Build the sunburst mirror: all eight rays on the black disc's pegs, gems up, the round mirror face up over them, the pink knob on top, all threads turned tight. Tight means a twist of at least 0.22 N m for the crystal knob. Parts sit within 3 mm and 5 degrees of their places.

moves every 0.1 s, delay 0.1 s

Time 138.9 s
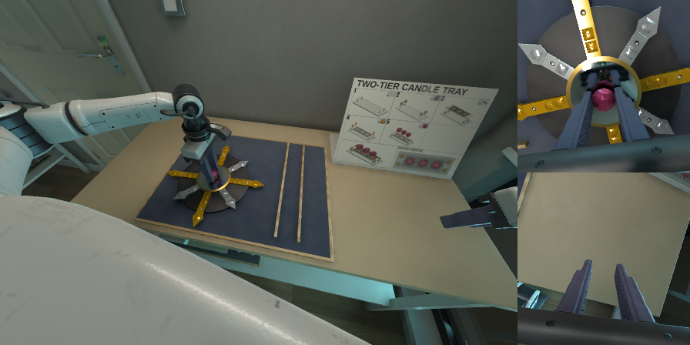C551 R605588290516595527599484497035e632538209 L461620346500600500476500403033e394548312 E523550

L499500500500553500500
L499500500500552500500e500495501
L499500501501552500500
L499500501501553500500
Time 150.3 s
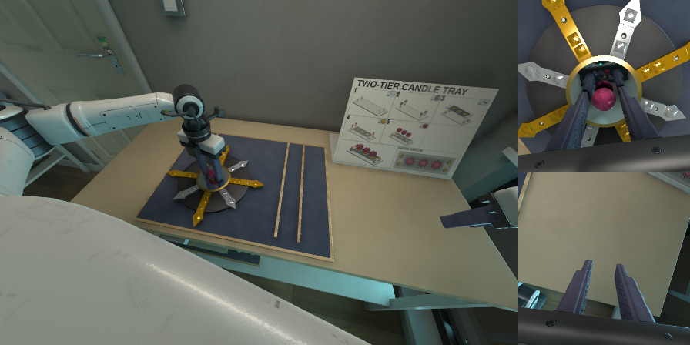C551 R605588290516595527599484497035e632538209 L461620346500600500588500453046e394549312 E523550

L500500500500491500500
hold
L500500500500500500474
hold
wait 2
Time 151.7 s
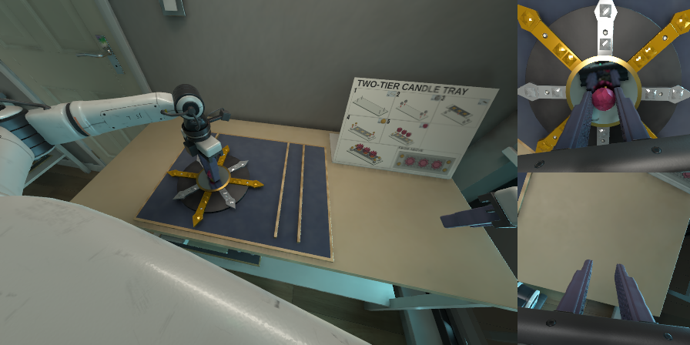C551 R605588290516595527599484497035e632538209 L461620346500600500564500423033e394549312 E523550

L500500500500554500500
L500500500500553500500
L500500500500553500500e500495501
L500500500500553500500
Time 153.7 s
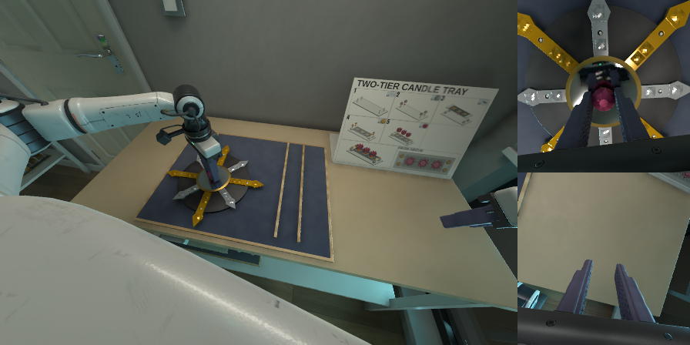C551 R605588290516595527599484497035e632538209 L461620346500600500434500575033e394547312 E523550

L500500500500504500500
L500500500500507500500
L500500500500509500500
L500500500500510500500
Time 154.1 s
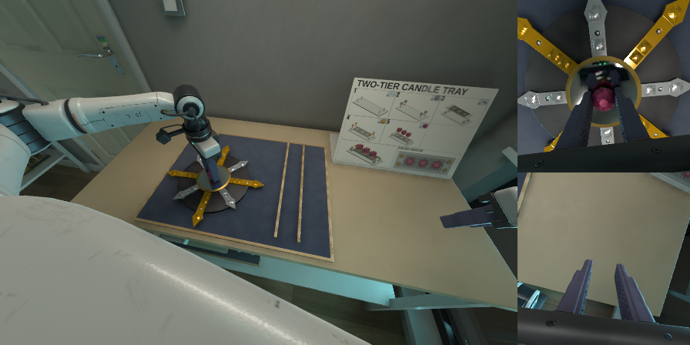C551 R605588290516595527599484497035e632538209 L461620346500600500438500579033e395547312 E523550

L500500500500507500500
hold
hold
L500500500500502500515
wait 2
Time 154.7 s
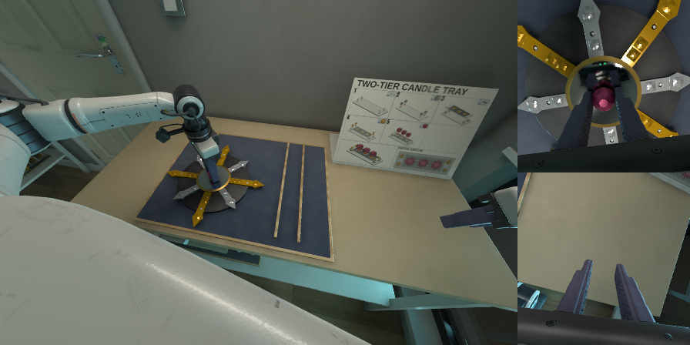C551 R605588290516595527599484497035e632538209 L461620346500600500443500582033e395547312 E523550

hold
hold
hold
L500494500
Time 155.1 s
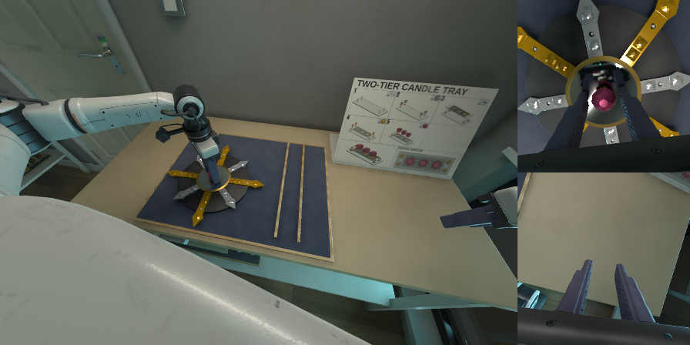C551 R605588290516595527599484497035e632538209 L461620346500600500444500583048e395547312 E523550

L500484500
L500471500501497500500
L502458500502493499500
L504456500504487498503
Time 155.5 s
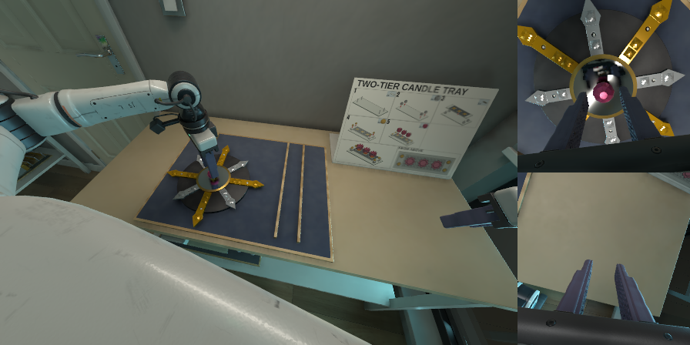C551 R605588290516595527599484497035e632538209 L461613346500600501443499582048e394545312 E523550

L506463500506480497500
L508473501507476496509
L509480502507475496500
L508485502506475495507e499493500
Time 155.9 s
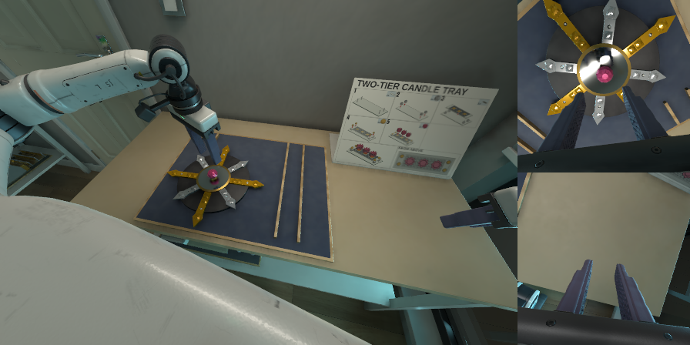C551 R605588290516595527599484497035e632538209 L464597346503599510422496563057e393541311 E523550

L508489501506476494500
L508491501506476493505
L508492501505476492500
L507493501504478492500
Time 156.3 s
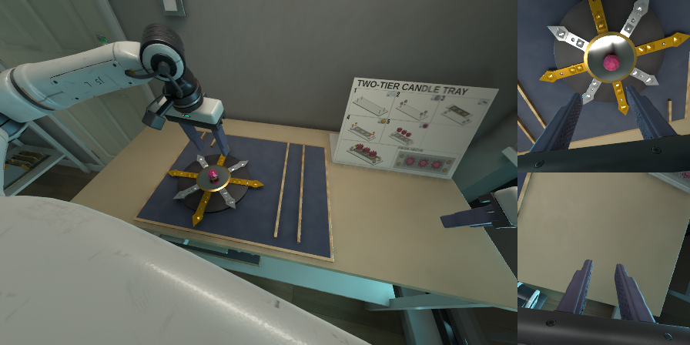C551 R605588290516595527599484497035e632538209 L467591347506597522404499529069e393539311 E523550

L506495501503481493500
L505497501502485495500
L504498500502490496500
L502499500501494498500
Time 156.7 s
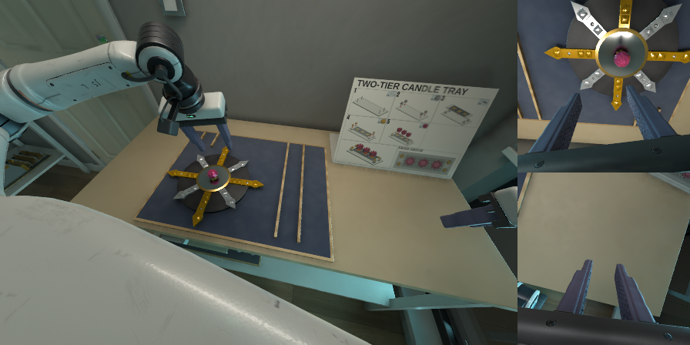C551 R605588290516595527599484497035e632538209 L470588348508595529400509499069e393539311 E523550

L500499500500498499500
hold
L500500500
hold
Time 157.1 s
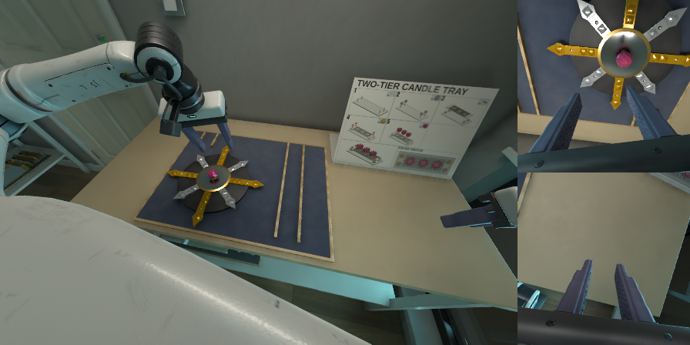C551 R605588290516595527599484497035e632538209 L471588348509595530401511495069e393539311 E523550

hold
hold
hold
hold
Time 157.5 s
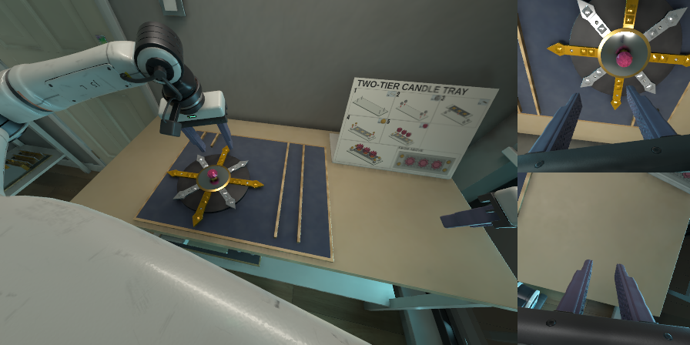C551 R605588290516595527599484497035e632538209 L471588348509595530401511495069e393539311 E523550

hold
hold
hold
hold
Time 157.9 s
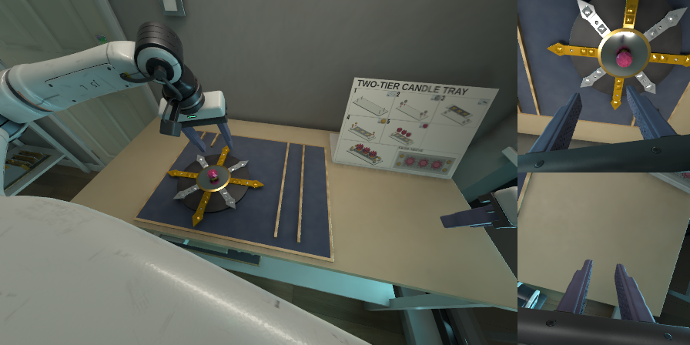C551 R605588290516595527599484497035e632538209 L471588348509595530401511495069e393539311 E523550

done
